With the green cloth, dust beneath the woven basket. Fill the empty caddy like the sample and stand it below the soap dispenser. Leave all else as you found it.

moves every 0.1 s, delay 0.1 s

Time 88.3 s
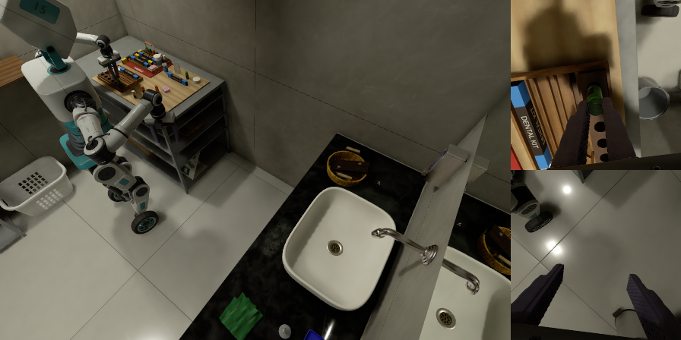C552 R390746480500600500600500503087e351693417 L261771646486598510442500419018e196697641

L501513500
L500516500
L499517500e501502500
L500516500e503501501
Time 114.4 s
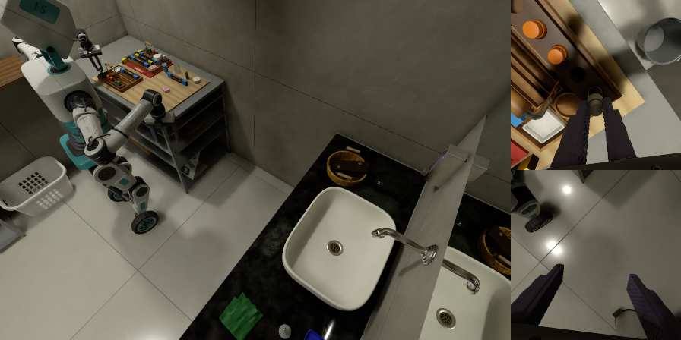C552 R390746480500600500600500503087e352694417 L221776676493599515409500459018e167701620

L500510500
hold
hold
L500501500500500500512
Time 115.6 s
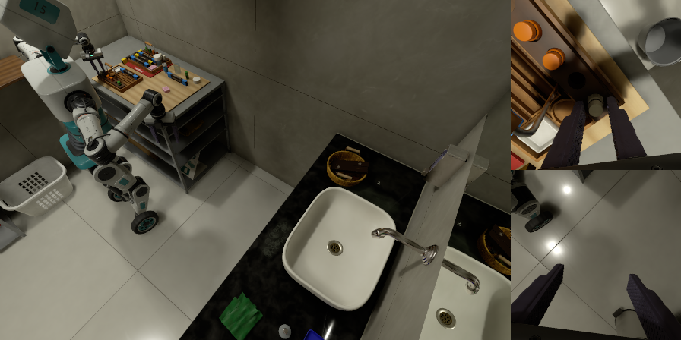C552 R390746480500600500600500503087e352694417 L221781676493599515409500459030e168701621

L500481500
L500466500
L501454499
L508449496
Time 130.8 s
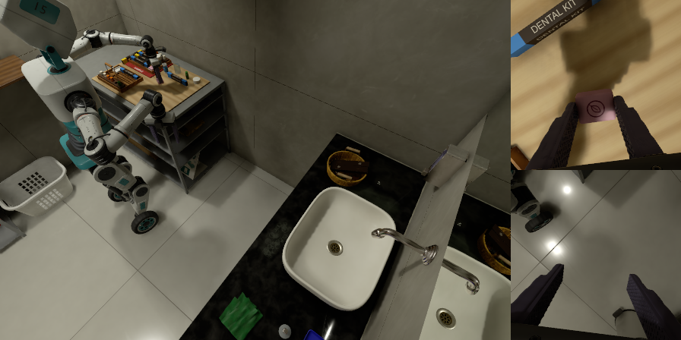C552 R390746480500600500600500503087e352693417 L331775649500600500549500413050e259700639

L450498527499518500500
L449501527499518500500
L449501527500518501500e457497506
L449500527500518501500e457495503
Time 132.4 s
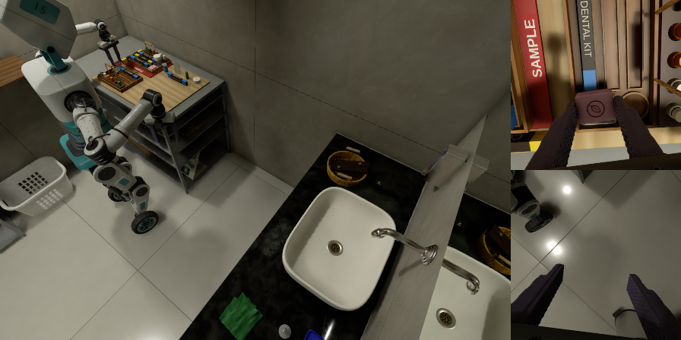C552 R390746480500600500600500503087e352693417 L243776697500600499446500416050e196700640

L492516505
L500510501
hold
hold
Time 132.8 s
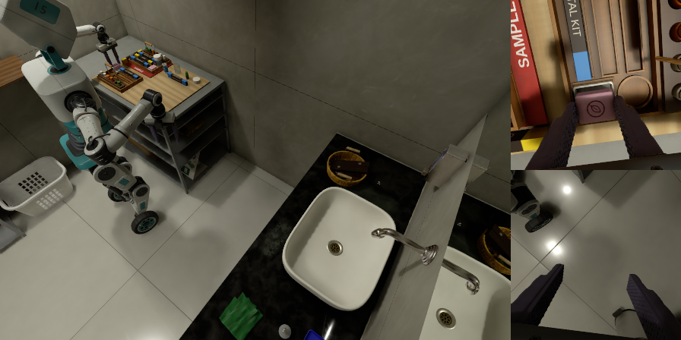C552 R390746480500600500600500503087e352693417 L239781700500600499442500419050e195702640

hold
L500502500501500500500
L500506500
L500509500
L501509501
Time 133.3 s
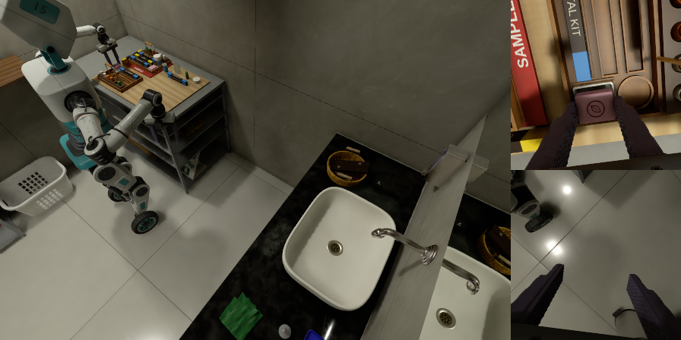C552 R390746480500600500600500503087e352693417 L239782700500600500442500419050e195702640

L500509500
L500507500
L500504500
hold
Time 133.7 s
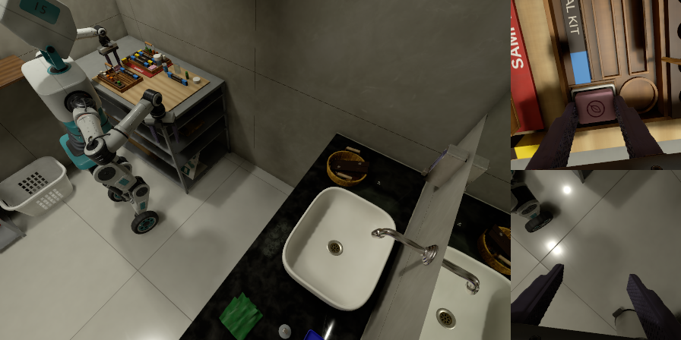C552 R390746480500600500600500503087e352693417 L239786700500600500442500419050e196703640

hold
hold
L500500500500500500509
hold
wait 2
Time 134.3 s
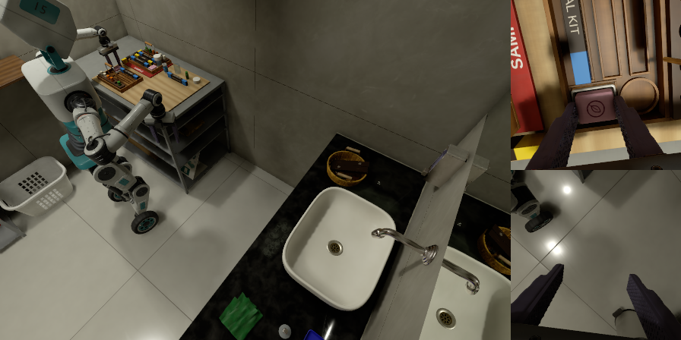C552 R390746480500600500600500503087e352693417 L239787700500600500442500419058e196703640

hold
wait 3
L500491500e499495500
L501480500e498492500
L506464500500498500500e499490500
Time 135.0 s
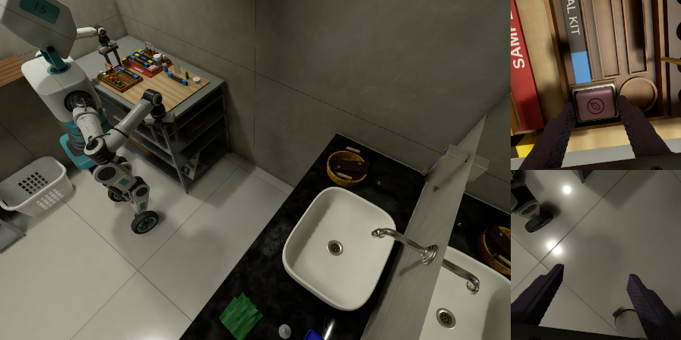C552 R390746480500600500600500503087e352693417 L239784700500600500442500419059e195702640

L514454499499495499500e505490502
L532458499497489496500e517491507
L549470499496484493503e527492510
L561484499496481492500
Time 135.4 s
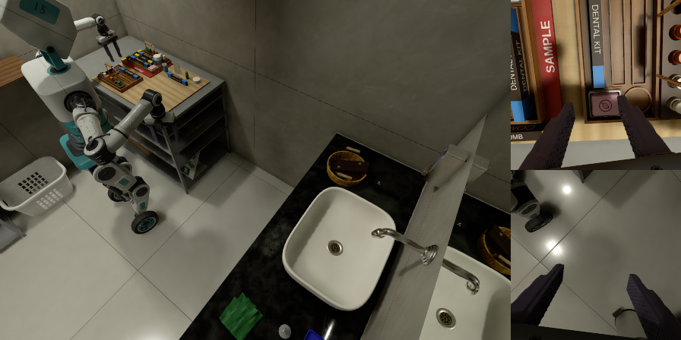C552 R390746480500600500600500503087e352693417 L249766699505600498452500412059e198698641

L564495498496479491504
L565500498497479490500
L565500500498479490500
L565499500499479490500
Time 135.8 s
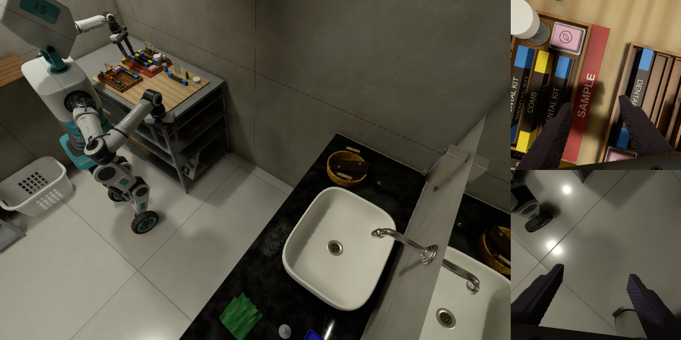C552 R390746480500600500600500503087e352693417 L277764699519598496482500402063e212698645

L565499500500479489500
L564499501501478489500
L564499502502478490503
L564499502502479490500
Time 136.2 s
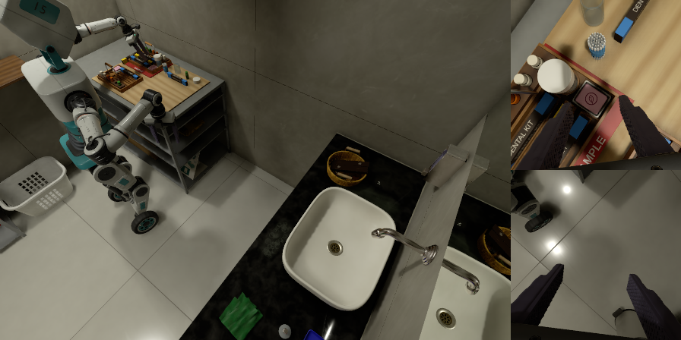C552 R390746480500600500600500503087e352693417 L306763699534594505515500401063e225699647

L564499503503479490504
L563499503505479490500e534499496
L562500503505479490500e537499493
L559504504506479491500e542501489
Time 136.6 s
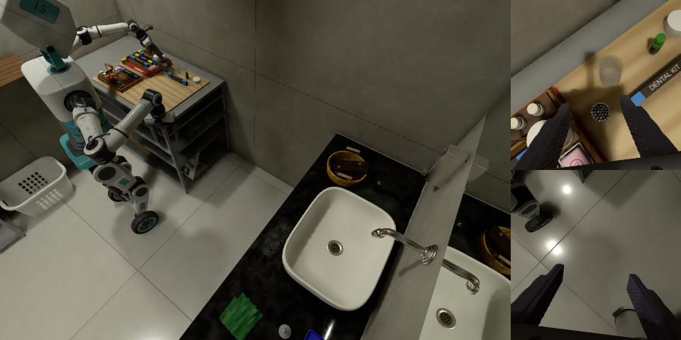C552 R390746480500600500600500503087e352693417 L334763700543588521545500411067e240700645

L552509504506482493500
L532514503504489495500
L511517502502495498500
L500512502
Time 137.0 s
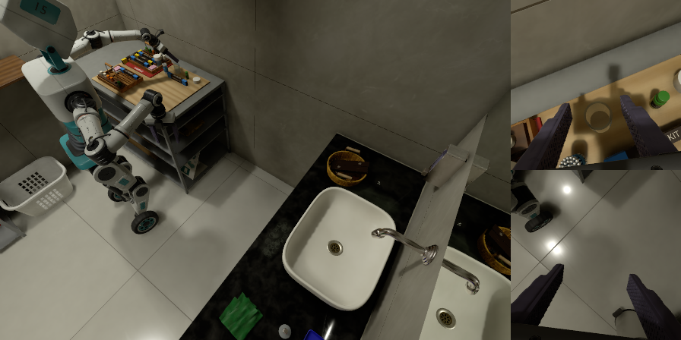C552 R390746480500600500600500502087e352694417 L353768700544582536563499423067e257702640

hold
hold
hold
L500506500
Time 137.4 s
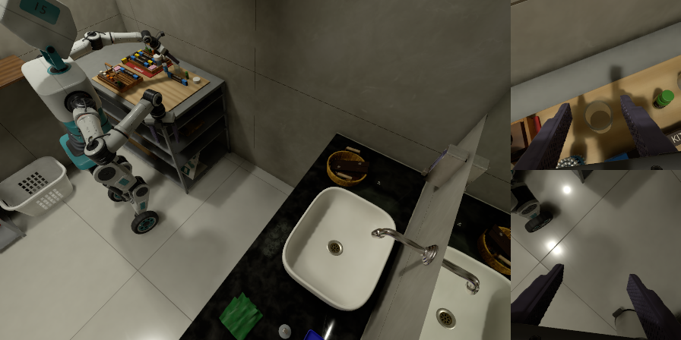C552 R390746480500600500600500503087e352694417 L352770700544582536564500423067e258704640

L500513500
L500522499
L500526499
L500522500
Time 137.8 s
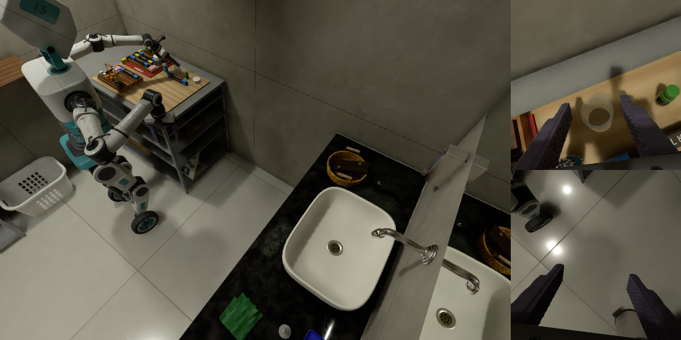C552 R390746480500600500600500503087e352694417 L352777700544582536564500423067e259706639

L500516500
L500508500
hold
L500500500
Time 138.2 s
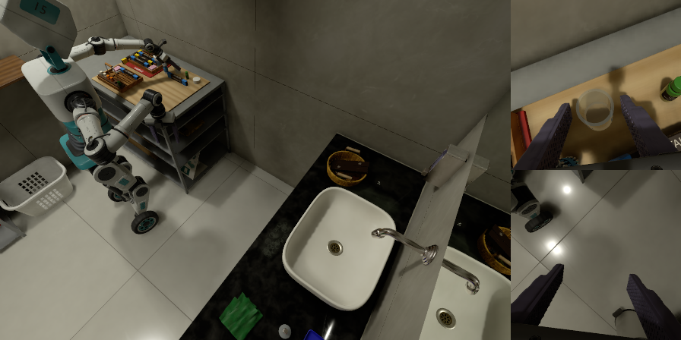C552 R390746480500600500600500503087e352694417 L352783700544582536564500423067e260710638

L500500500500500500477
hold
hold
hold
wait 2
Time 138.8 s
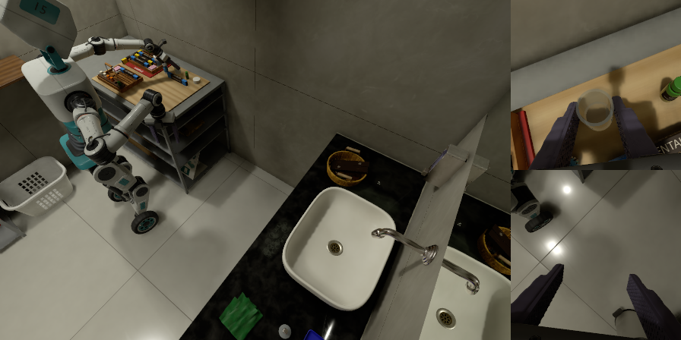C552 R390746480500600500600500503087e352694417 L352783700544582536564500423045e260710638

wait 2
L500492500500500500497
L500482500
L499467500
L496455500
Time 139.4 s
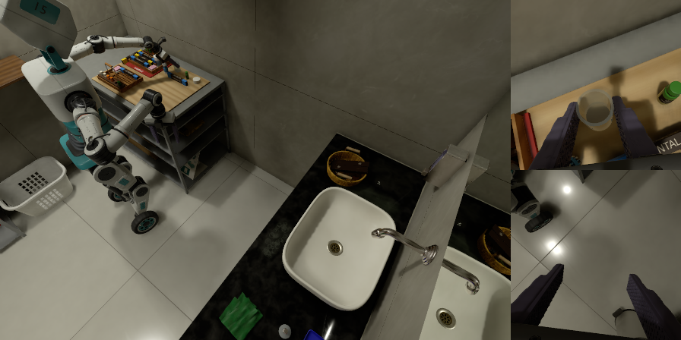C552 R390746480500600500600500503087e352694417 L352778700544582536564500423045e259708639

L484450499
L471455497500501499500
L457470496501500499500
L448486494501500499500
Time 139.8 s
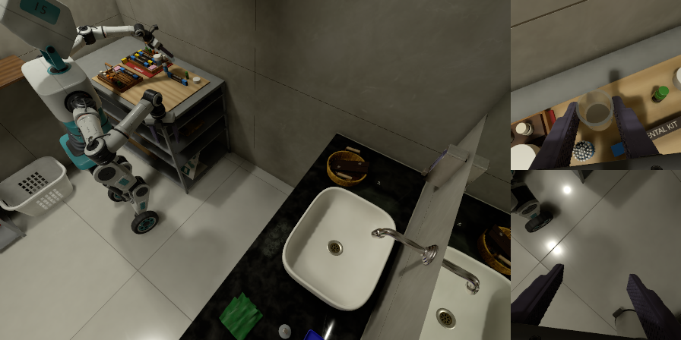C552 R390746480500600500600500503087e352694417 L344757700545581537563500423045e248697643

L443496493
L442499493500500499500
L442501493500500499500
L442501494500500499500
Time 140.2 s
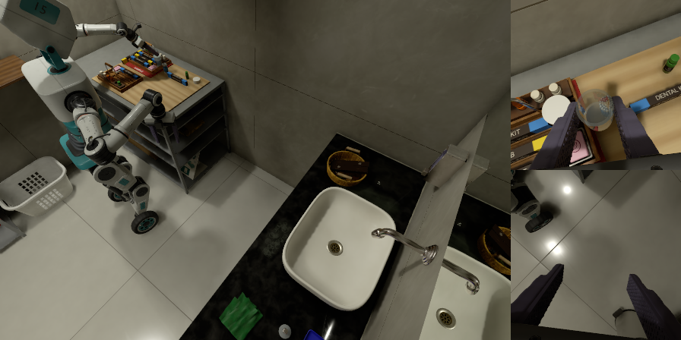C552 R390746480499600500600501503087e352694417 L319755697546580539564500423045e220695646

L442501494500500499500
L442501494501500499500
L442501493
L442501493500501499500
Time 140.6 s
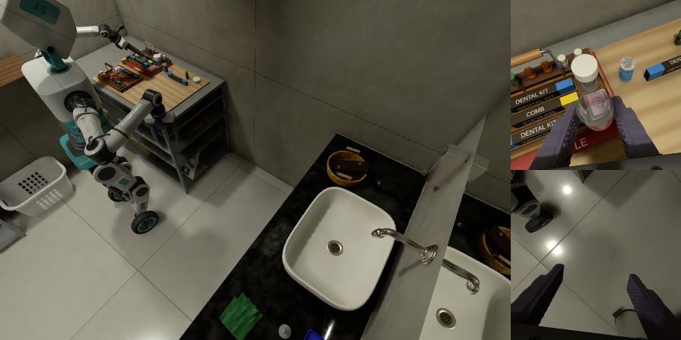C552 R390746480500600500600500503087e352694417 L294755694548578540564500423045e195697640

L442500494500501499500
L442500494501500499500
L443501493
L443501494501500499500e465510459
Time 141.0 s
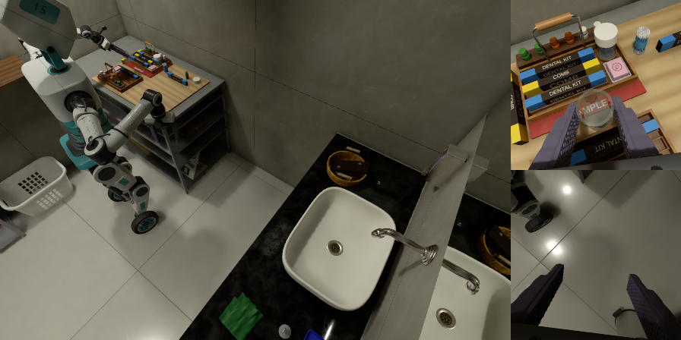C552 R390746480500600500600500503087e352694417 L268755691550577541564500423045e173700626

L443500494e468512458
L444502493500500499500e473511458
L447512494500500499500e478509460
L452523496501500499500e485509467
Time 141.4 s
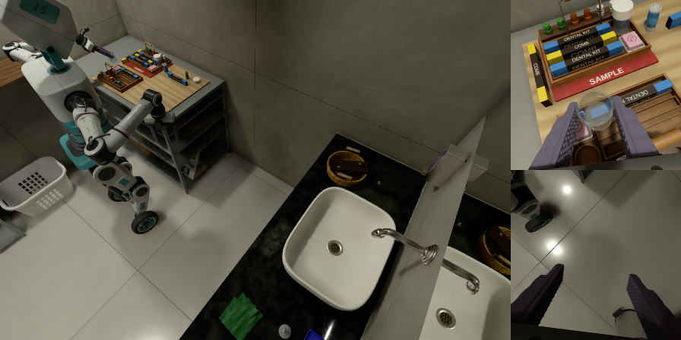C552 R390746480500600500600500503087e352694417 L243756688551575542564500423045e159705607

L466536497e491506478
L481543498e497505491
L492536499
L497523500
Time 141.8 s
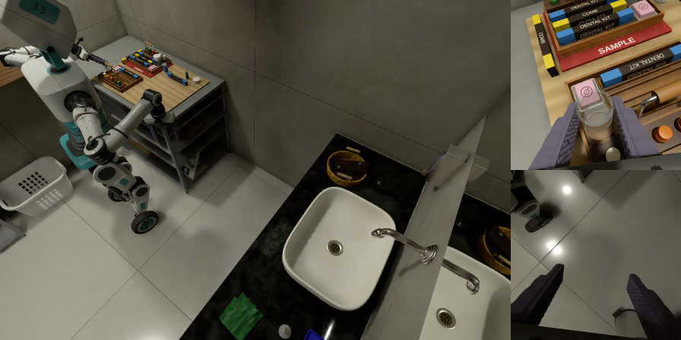C552 R390746480500600500600500503087e352693417 L230771687552574542563500423045e154708597

L500511499
L500503500
hold
hold
L500504500
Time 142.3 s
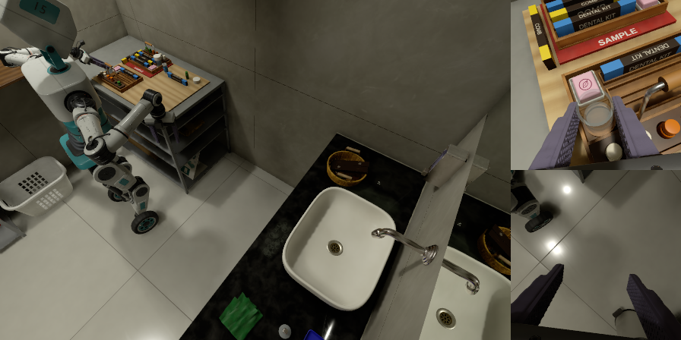C552 R390746480500600500600500503087e352693417 L230775687552574542563500423045e154708598

L501507500
L501508500
L500507500
L499504499
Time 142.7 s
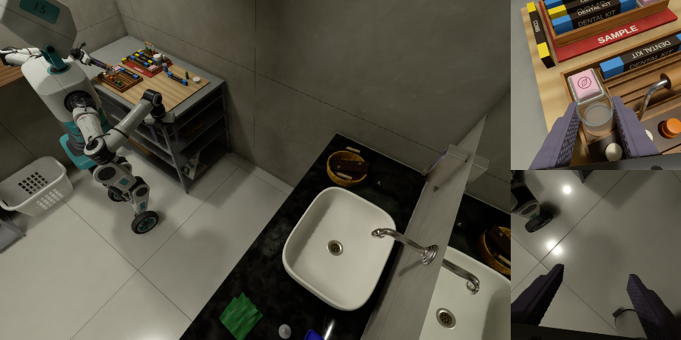C552 R390746480500600500600500503087e352693417 L230778687552575542564500423045e155708599

L498501499500500501500
L500501500497500504500
L503503502494500507500
L503505502494500506500
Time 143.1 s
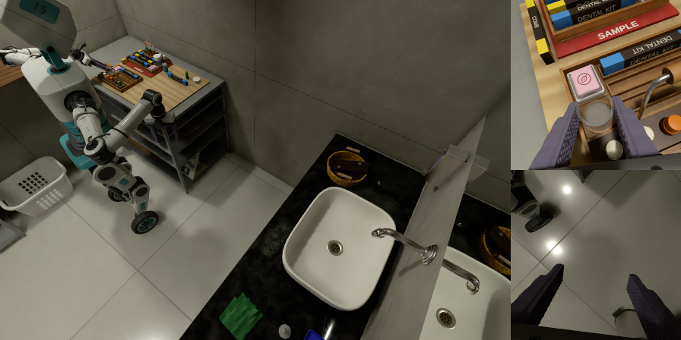C552 R390746480500600500600500503087e352693417 L230779687550577541563500423045e155707600

L501506501497500504500
L500504501499500502500
hold
hold
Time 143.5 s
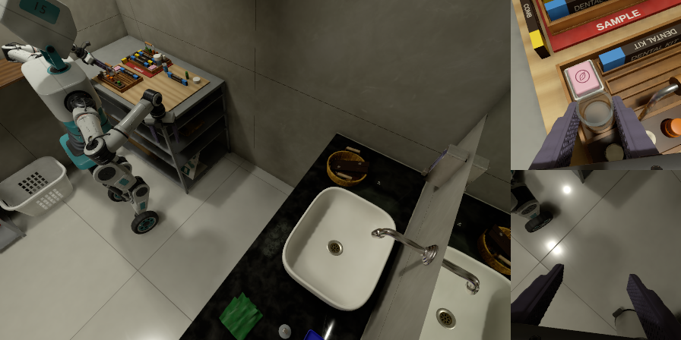C552 R390746480500600500600500503087e352693417 L231781688544582536563500423045e158705605

L500500500500500500513
hold
hold
hold
hold
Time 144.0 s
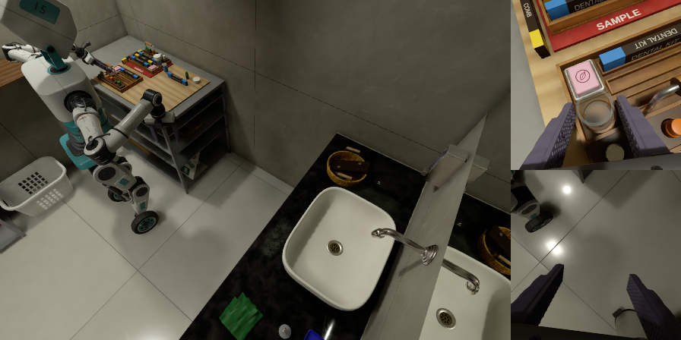C552 R390746480500600500600500503087e352693417 L231781688544582536563500423058e158705605

hold
L501493500
L501484500
L501471504500499500500e500503499
L503462511499498501497e502502504
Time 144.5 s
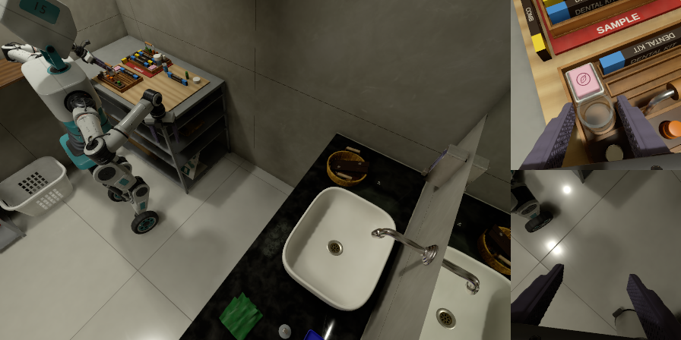C552 R390746480500600500600500503087e352693417 L231778688544582536563500423058e157705605

L509463524499496501500
L514472538498494502500
L517484547498493503500
L518495550498493503497
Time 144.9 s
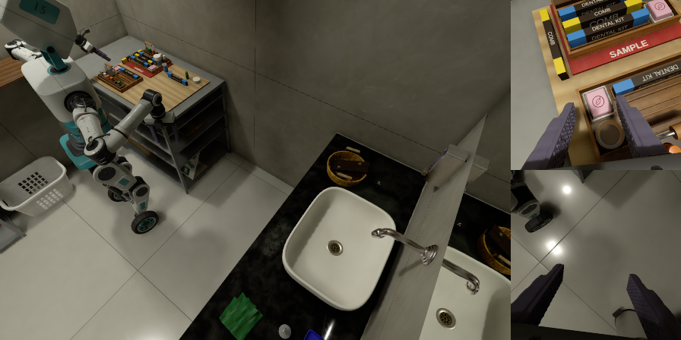C552 R390746480500600500600500503087e352693417 L234763698541584537568499426055e162703613

L518500551498492502500
L518502552498492502497
L517507551498492503500
L516515548499492503497
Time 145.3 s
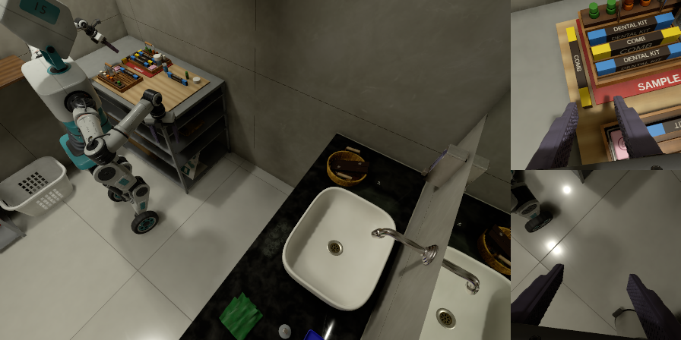C552 R390746480500600500600500503087e352693417 L243762720534587537575499434049e180699631

L512527537500494502500e546502523
L507535524500496502497e536507515
L502531512e522509509
L499522505501499500497
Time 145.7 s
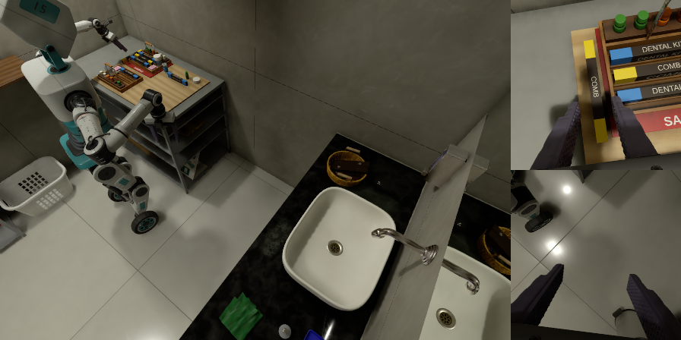C552 R390746480500600500600500503087e351693417 L249772736528589537581499441043e201700642

L498510501
L499503500501500500497
hold
L499500500500500500497
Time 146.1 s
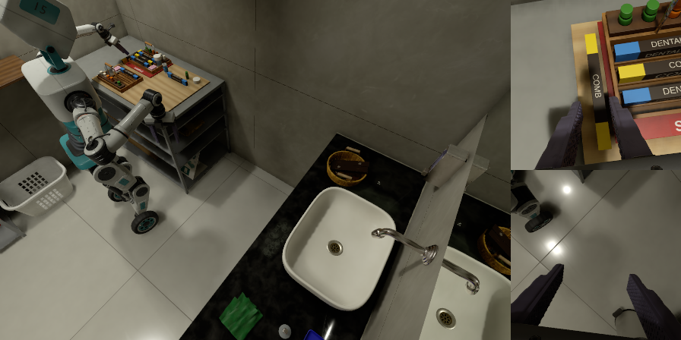C552 R390746480500600500600500502087e352693417 L249778737528588538581500442037e203702643

hold
L500500500500500500497
hold
L500500500500500500497
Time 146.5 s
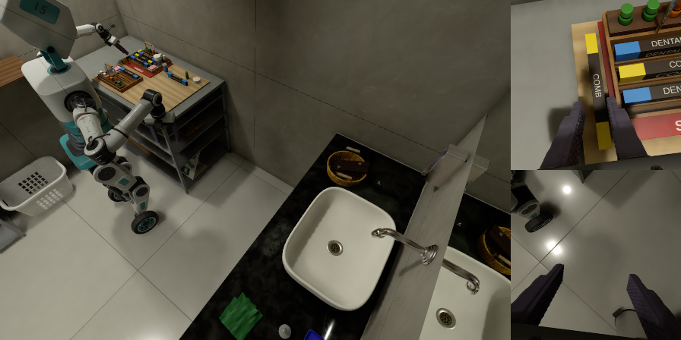C552 R390746480500600500600500503087e352693417 L248778737528588538581500442031e202702643

L501503499
L502507497500500501497
L502509497
L501508499
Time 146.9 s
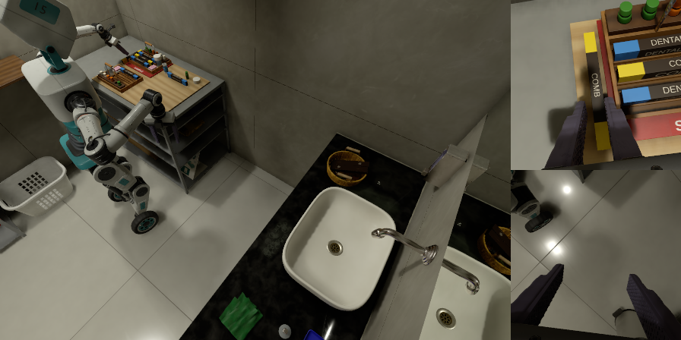C552 R390746480500600500600500503087e352693417 L249779736527588538581500442025e202702643

L500506500
L500502500
hold
hold
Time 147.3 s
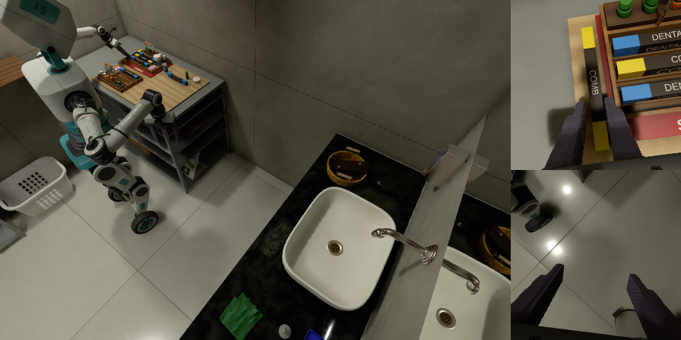C552 R390746480500600500600500503087e352693417 L249782736527589538581500442025e203703643

L500507500
L500513500500500499500
L501516500
L500515500
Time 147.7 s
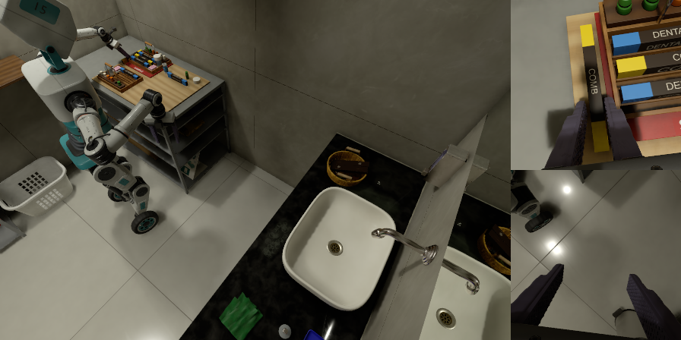C552 R390746480500600500600500503087e352693417 L249784736527588538581500442025e204704643

L500509500
hold
hold
L500500499500500500492
hold
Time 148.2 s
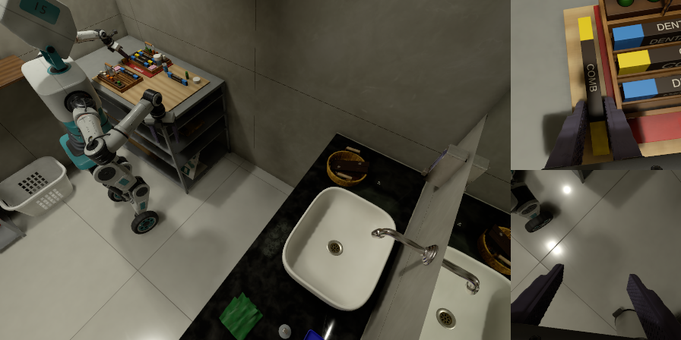C552 R390746480500600500600500503087e352693417 L249788736528588538581500442025e205706643

hold
hold
hold
hold
